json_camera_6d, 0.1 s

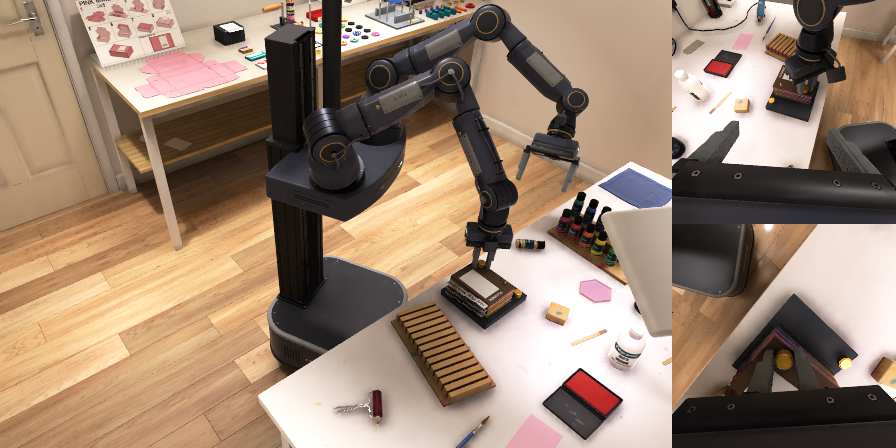R 389 103 1418, -1 77 64, 99 7 -8, 24. L 546 -114 1409, -38 93 -3, -80 -31 52, 110. Base. Camera 1826, 0 -77 -64
{"right": {"position": [0.389, 0.103, 1.418], "rotation": [0.102, -0.638, 0.763, 0.995, 0.070, -0.075], "gripper": 0.024}, "left": {"position": [0.546, -0.114, 1.409], "rotation": [-0.470, -0.220, -0.855, -0.799, -0.306, 0.518], "gripper": 0.110}, "base": [0.000, 0.000, 0.000]}

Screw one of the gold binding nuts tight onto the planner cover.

{"right": {"position": [0.389, 0.103, 1.417], "rotation": [0.101, -0.638, 0.764, 0.995, 0.069, -0.075], "gripper": 0.036}, "left": {"position": [0.546, -0.114, 1.409], "rotation": [-0.470, -0.220, -0.855, -0.799, -0.306, 0.518], "gripper": 0.110}, "base": [0.000, 0.000, 0.000]}
